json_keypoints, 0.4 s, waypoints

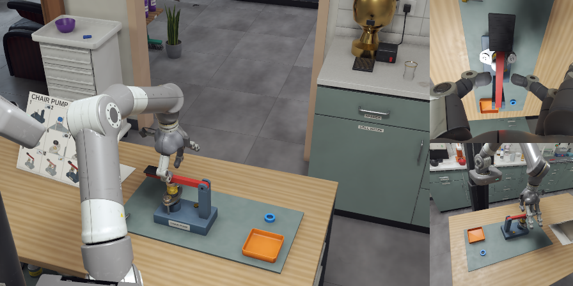R 679 -5 201, 7 -2 -100, 97 -24 7, 34, tips 0 -30 158, 30 124 158, 0 28 160, -30 124 158. Camera -760 -340 1285, 83 11 -55, 13 -99 -1
{"arm": {"points": [670.4, -3.1, 320.2, 652.8, 1.2, 198.5, 705.3, -11.9, 202.5], "thumb": [0.0, -29.9, 158.0], "index": [30.3, 124.2, 157.5], "middle": [0.0, 27.7, 160.1], "ring": [-30.3, 124.1, 157.6]}}

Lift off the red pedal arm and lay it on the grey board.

{"arm": {"points": [668.3, -3.3, 300.2, 655.7, -0.3, 178.9, 698.4, -10.9, 182.2], "thumb": [0.0, -25.4, 158.0], "index": [30.3, 124.6, 157.4], "middle": [0.0, 23.2, 160.1], "ring": [-30.3, 124.6, 157.4]}}
